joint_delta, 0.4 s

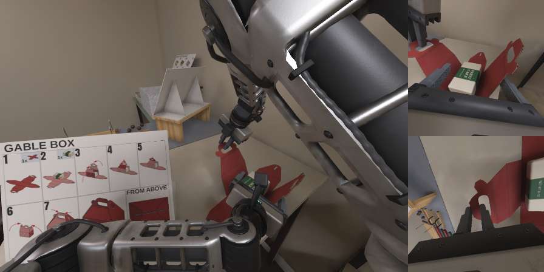R joints 137 -19 144 103 -105 -49 7, 519 -280 160, 40 13 -91, -86 -28 -42, 19. L joints 63 -12 -95 103 -2 -64 -121, 316 -288 126, 55 -78 -31, -84 -50 -22, 110. Torso joints 447. Base. Head -22 29. Camera 124 -34 447, 81 -33 -48, -38 -93 0

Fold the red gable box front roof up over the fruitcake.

R553495487585510491441495 L464526528499453491564500 B500500500
